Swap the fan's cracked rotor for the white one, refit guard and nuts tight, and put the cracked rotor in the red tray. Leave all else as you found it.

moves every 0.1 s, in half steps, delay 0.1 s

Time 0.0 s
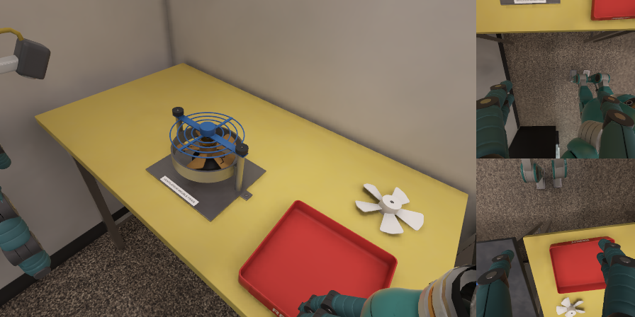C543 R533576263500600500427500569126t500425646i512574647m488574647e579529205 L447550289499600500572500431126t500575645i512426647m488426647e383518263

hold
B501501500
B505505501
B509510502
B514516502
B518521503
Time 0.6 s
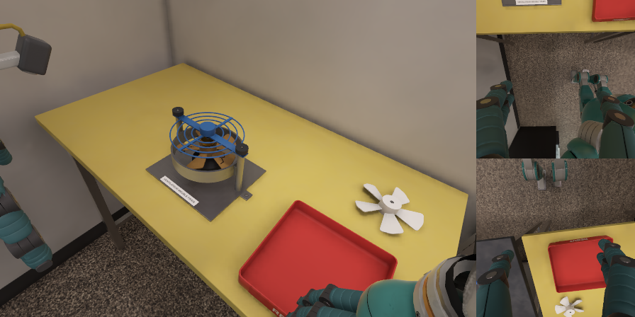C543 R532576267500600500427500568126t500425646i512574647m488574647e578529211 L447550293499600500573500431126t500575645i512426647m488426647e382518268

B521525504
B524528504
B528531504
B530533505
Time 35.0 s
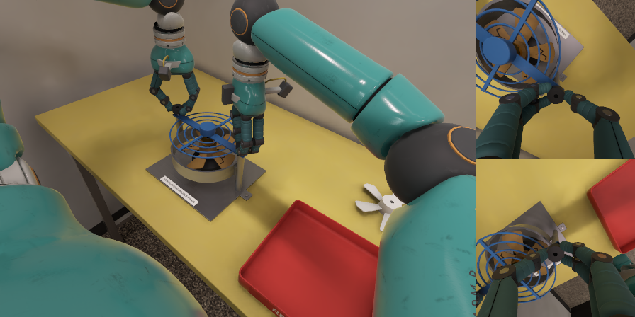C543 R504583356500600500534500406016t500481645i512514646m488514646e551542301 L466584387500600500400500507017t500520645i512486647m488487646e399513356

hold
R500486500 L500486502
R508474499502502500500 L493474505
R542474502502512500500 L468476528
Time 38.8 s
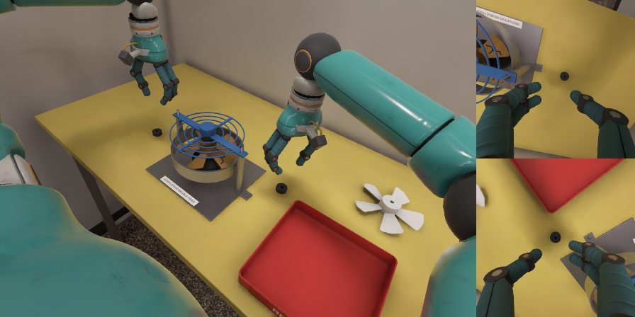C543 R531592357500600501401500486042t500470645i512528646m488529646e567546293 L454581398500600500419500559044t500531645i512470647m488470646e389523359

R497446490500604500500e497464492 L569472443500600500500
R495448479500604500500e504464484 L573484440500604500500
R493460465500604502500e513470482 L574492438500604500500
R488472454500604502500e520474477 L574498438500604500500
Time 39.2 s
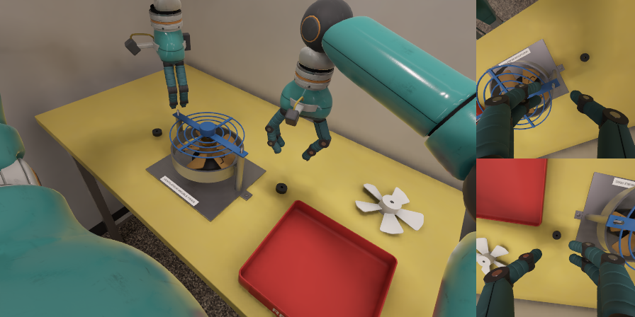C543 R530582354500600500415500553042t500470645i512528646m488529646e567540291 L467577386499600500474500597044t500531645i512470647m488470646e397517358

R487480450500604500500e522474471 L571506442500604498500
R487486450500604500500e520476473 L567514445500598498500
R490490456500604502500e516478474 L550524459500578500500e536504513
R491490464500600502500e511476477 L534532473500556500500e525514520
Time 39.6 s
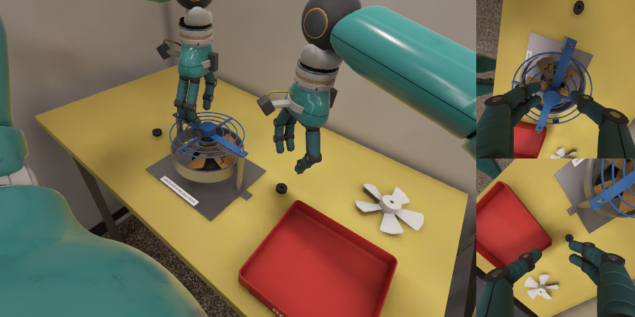C543 R527577342500600501487499599042t500470645i512528646m488529646e573533284 L483580373499600500552500585044t500531645i512470647m488470646e410512359

R493496479498572502500 L516534488500530498500
R495496489498542500500 L505526497500512498500
R499500494500522500500 L498514500
R501500496500510500500 L498506502
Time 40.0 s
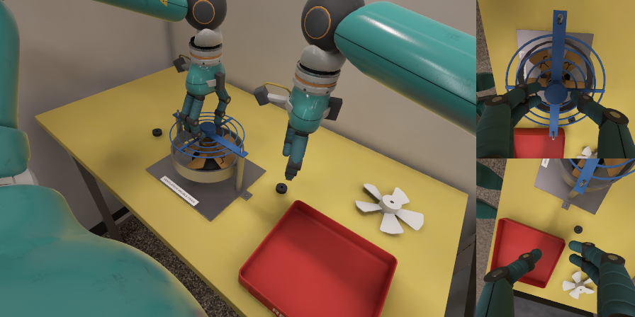C543 R526577339500600500526500597042t500470645i512528646m488529646e574531282 L485585371500600500564500576044t500531645i512470647m488470646e412514361

hold
hold
hold
Lt500495500i500505500m500505500
L500500502
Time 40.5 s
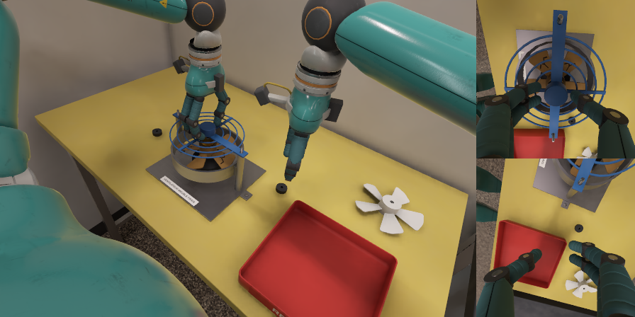C543 R526577338500600500527500596042t500470645i512528646m488529646e574531282 L485586371500600500564500577043t500531645i512471647m488471646e412514361

Li500505500
L500502502t500495500i500505500m500505500
L500502502i500505500m500505500
Lt500496500i500505500
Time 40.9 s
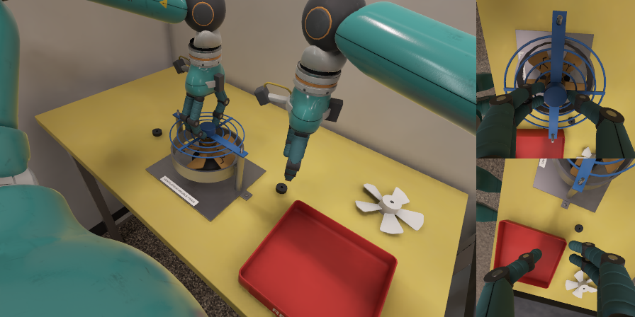C543 R526577338500600500527500596042t500470645i512528646m488529646e574531282 L485586372500600500564500577032t500525645i512476646m488476646e412514361

Lt500501500i500505500m500501500
Lt500496499i500502499m500503499
Lt500489497i500507498m500508498
Lt500482494i500511496m500512496
Lt500486495i500509497m500510497
R500498500500504500500 L500498500t500486495i500510497m500511497
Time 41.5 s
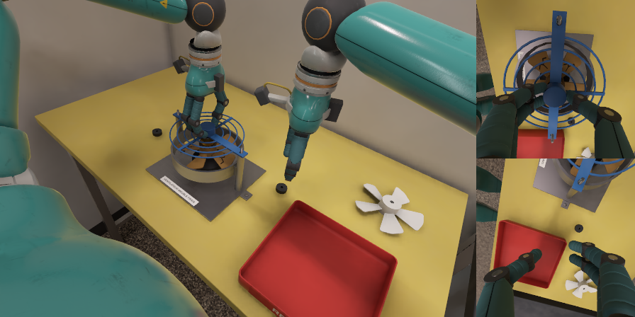C543 R526577338500600500527500596042t500470645i512528646m488529646e574531282 L485586372500600500564500577027t500522645i512479646m488478646e412514361

R500498500500524500500 L500492500
R498500502500542500500 L500482500t500487496
R491500507500538500500 L500464498
R482498514500528500500 L496448501
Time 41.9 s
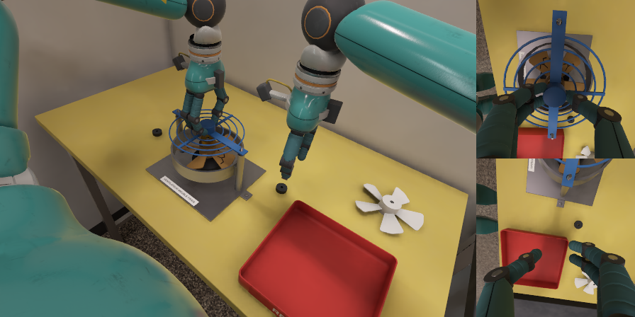C543 R526577339500600500548500588042t500470645i512528646m488529646e573530282 L485582372500600500564500577027t500522645i512479646m488478646e411513360

R466498527500538500500 L477444519t500485494i500512496m500512496
R452498542500552500500e449482533 L454448536t500483494i500513496m500514496
R443498548500560500500 L436470549t500481493i500515495m500515495
R439498548500562500500 L427492556
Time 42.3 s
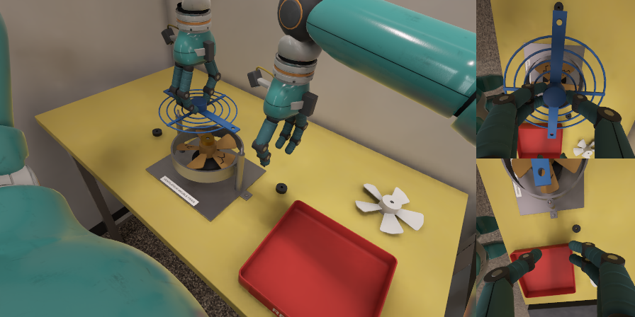C543 R516576347500600500576500565042t500470645i512528646m488529646e562527289 L477571379501600500564500577026t500522645i512479646m488478646e404516360

R441500548500562500500 L427504560
R441498548502564500500 L427506560
R441498548502564500500 L425508560500500502500
R441498548500564498500 L425510560
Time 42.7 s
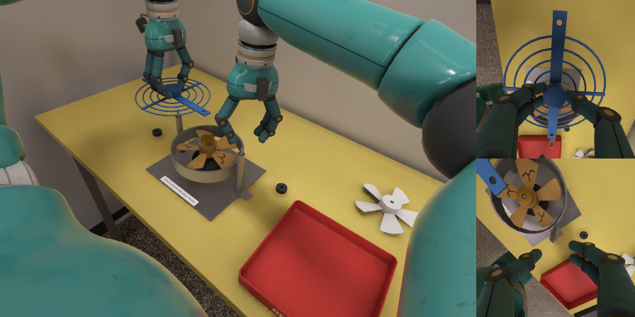C543 R504576356500600500596501527042t500470645i512528646m488529646e551526295 L463572390501600500564500577026t500522645i512479646m488478646e395523362

R441500548500564498500e407500527 L427510558
R441504548502562500500 L429508554
R445516547502558500500 L441506546
R452530542502554500500 L454506536
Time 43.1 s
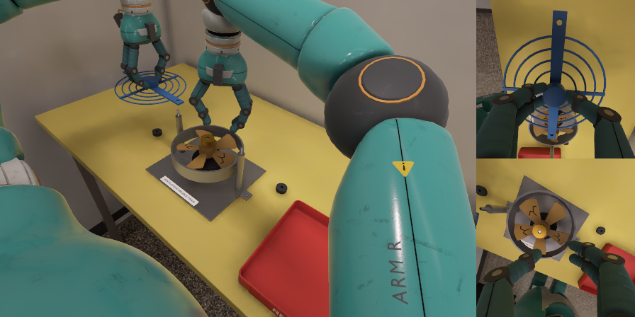C543 R491576367500600500598500480042t500470645i512528646m488529646e531527302 L447574403500600500564500577026t500522645i512479646m488478646e386533363

R465544529502538500500 L470504526
R482550516500520500500 L484500514
R493550507500508500500 L493498505
R498542502
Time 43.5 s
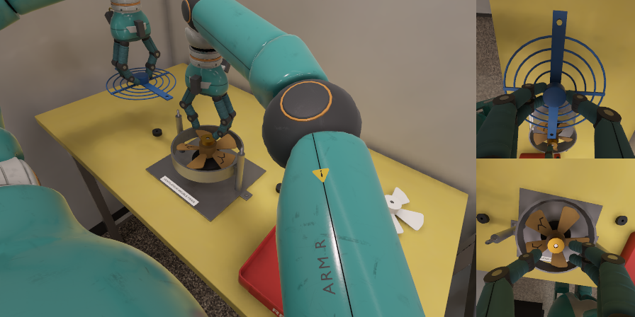C543 R485586372500600499590500457042t500470645i512528646m488529646e518535306 L441575408500600500564500576026t500522645i512479646m488478646e384536364

R500530500 L500500500
R502516500
hold
R500502500
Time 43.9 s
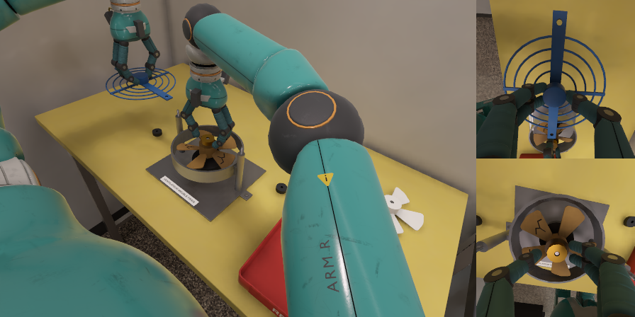C543 R485592373500600500590500457042t500470645i512528646m488529646e520538307 L441575408500600500564500577026t500522645i512479646m488478646e384537364

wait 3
Rt500505500i500495500m500496500
R502500500
Rt500505500m500496500
Rt500505500i500496500m500496500
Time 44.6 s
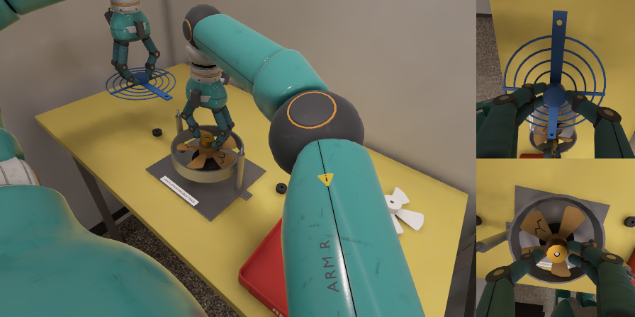C543 R485592373500600500590500457034t500474645i512524646m488526646e520538307 L441575408500600500564500577026t500522645i512479646m488478646e384537364

Rt500505500i500496500m500496500
Rt500505500i500496500m500496500
Rt500505500i500496500m500496500
Rt500499500i500500501m500496500
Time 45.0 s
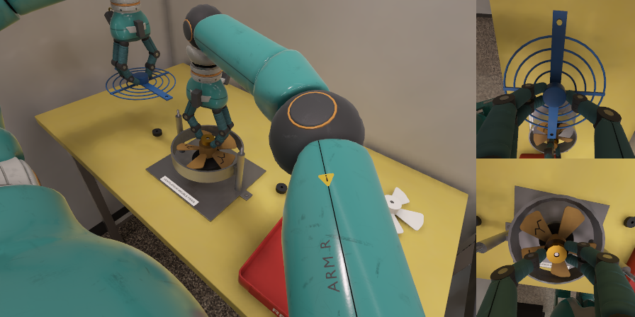C543 R485592373500600500590500457025t500479646i512521647m488521646e520538307 L441575408500600500564500577026t500522645i512479646m488478646e384537364

Rt500501500i500499500m500500501
Rt500516494i500488496m500490497
Rt500529486i500478491m500480492
Rt500528486m500479491
R500500498500490500500t500528485i500478491m500479491
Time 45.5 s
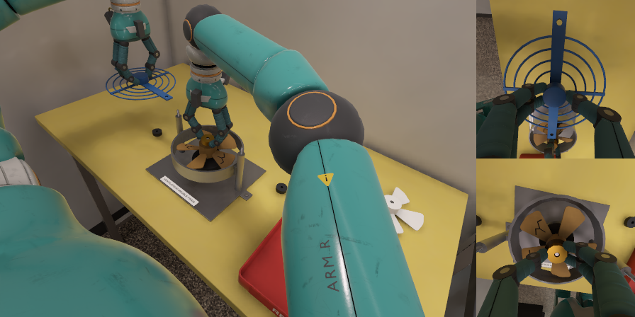C543 R485592373500600500590500457021t500481645i512519646m488520646e520538307 L441575408500600500564500577026t500522645i512479646m488478646e384537364

R500498498500472500500t500531483i500476489m500476489e500494498
R502498500500444500500t500534480i500473487m500474488
R502498500500414500500t500535479i500472486m500473487
R502498500502396500500
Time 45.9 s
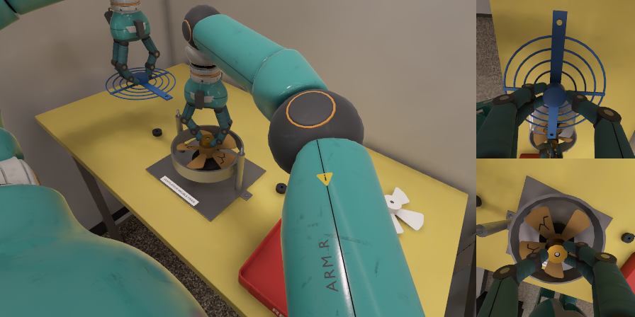C543 R484592372500600500600500496019t500482644i512518646m488519646e520539307 L441575408500600500564500577026t500522645i512479646m488478646e384536364

R502498502502390500500e506502501
R504498503500388500500
R504498503500388500500
R503498505500390500500
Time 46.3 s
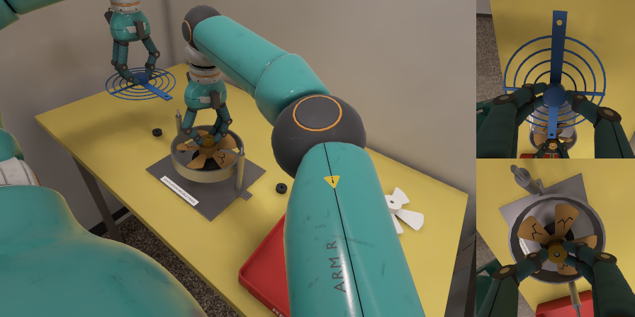C543 R484592372500600500577500563019t500482644i512518646m488519645e521539307 L441575408500600500564500577026t500522645i512479646m488478646e384537364

R501498504500388500500e498502498
R501498504502390500500
R501498506502390500500
R501498506500390500500
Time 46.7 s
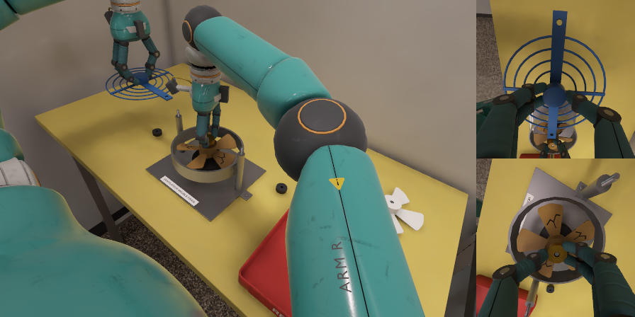C543 R485592372500600500494500600019t500482644i512518645m488518645e522541307 L441575408500600500564500577026t500522645i512479646m488478646e384537364

R499498506500390500500e494500499
R499498506502390500500
R497498506502388502500
R497498506500388502500
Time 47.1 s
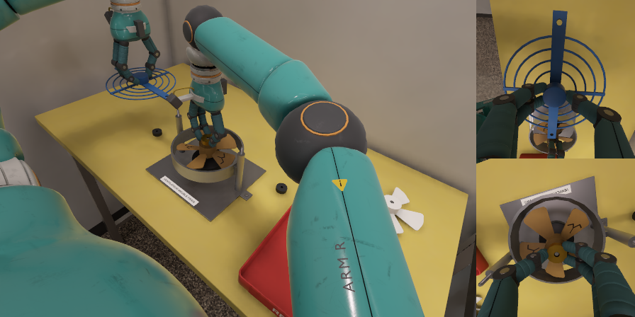C543 R485592372500600500422500563019t500482644i512518645m488518645e522542308 L441575408500600500564500577026t500522645i512479646m488478646e384537364

R497498506500390500500
R495498505502388500500e496498499
R495498503502388500500
R495498503500390500500
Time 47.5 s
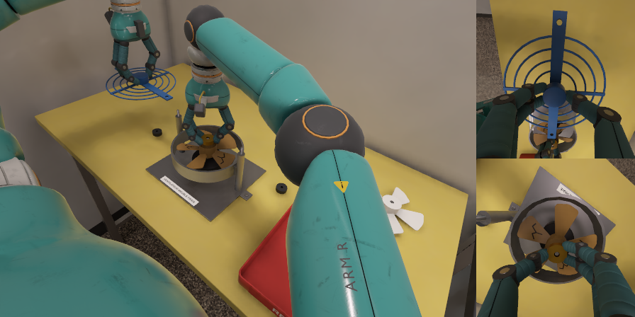C543 R485592372500600500401500484019t500482644i512518645m488518645e522543308 L441575408500600500564500577026t500522645i512479646m488478646e384537364

R493498503500390500500
R494498501500390502500e498498498
R494498501500390502500
R494498501500388500500 L500500500
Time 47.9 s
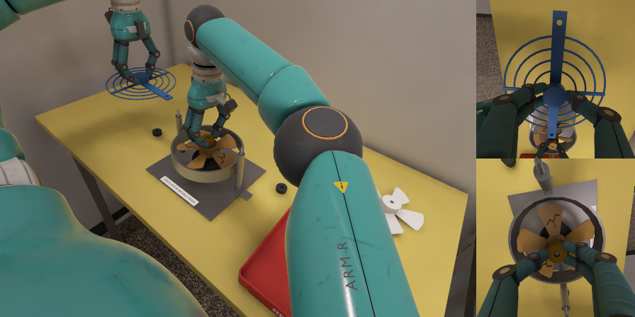C543 R485592373500600500436500423019t500482644i512518646m488518645e522543308 L441575408500600500564500577026t500522645i512479646m488478646e384537364

R496498499500388500500
R496498499500414500500
R496498499500460500500
hold
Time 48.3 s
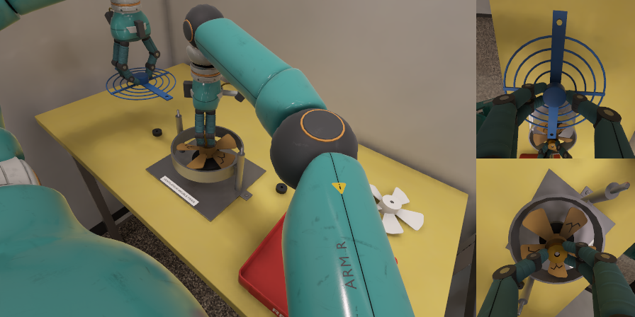C543 R485592373500600500501500400019t500482644i512518646m488518645e521545308 L441575408500600500564500577026t500522645i512479646m488478646e384536364

hold
Rt500527486i500479491m500479491
R498498498500506500500t500510497i500492498m500493498
R498498498500522500500t500499500i500501500m500501500
R498498498500538500500t500498500i500502500m500502500
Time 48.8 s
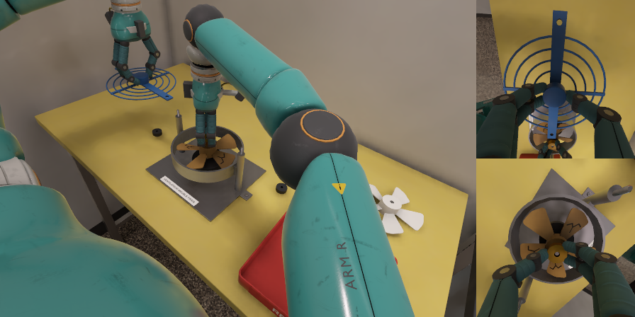C543 R485592373500600500498500400021t500481645i512519646m488519646e521545308 L441575408500600500564500577026t500522645i512479646m488478646e384536364

R498500498500566500500t500497500i500503500m500503500e503492496
R498500500500590500500t500497500i500503500m500504500
R500500500502600500500t500494500i500506500m500505500
R502500498500600500500t500494500m500505500
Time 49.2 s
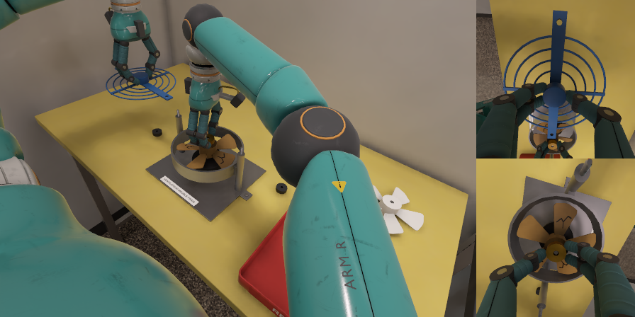C543 R485592373500600500447500415029t500476645i512522646m488523646e521544308 L441575408500600500564500577026t500522645i512479646m488478646e384536364

R502500500500600502500t500495500e502496498
R500500500500602500500t500498500
R500498500500602500500m500501500
R500500500500602500500m500501500
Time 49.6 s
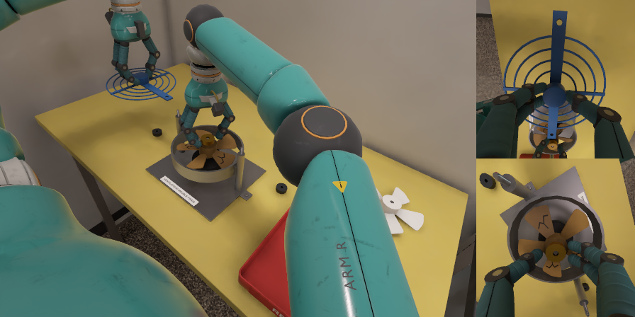C543 R485592372500600500403500476039t500471645i512527646m488527646e521543308 L441575408500600500564500577026t500522645i512479646m488478646e384537364

R502500500500600500500e500494498
R500500500500600500500m500500501
R500500500500600500500
R500500500500600500500e501494496
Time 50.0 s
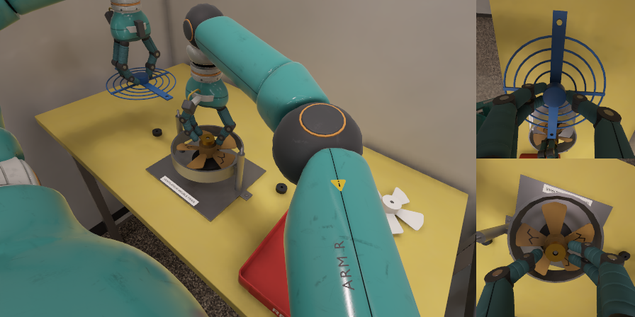C543 R485592373500600500413500550039t500471645i512527646m488528646e521542308 L441575408500600500564500577026t500522645i512479646m488478646e384536364

R500500500500602500500
R500498500500602500500
R500500500500600500500
R500500500502600500500e504492499
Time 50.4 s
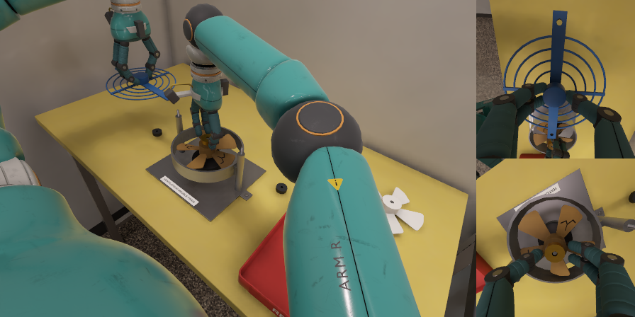C543 R485592373500600500473500596039t500471645i512527646m488527647e521542308 L441575408500600500564500577026t500522645i512479646m488478646e384537364

R500500500500600500500
R500500500500602500500
R498502500500600500500e499490496
R502500500500600500500
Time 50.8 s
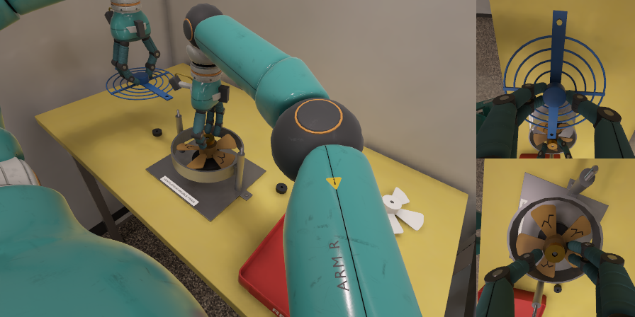C543 R485592372500600500547500588039t500471645i512527646m488527647e521540307 L441575408500600500564500577026t500522645i512479646m488478646e384536364

R502498500500600500500
R500500500500600500500
R498500500500602500500
R500500500502594500500e500488498
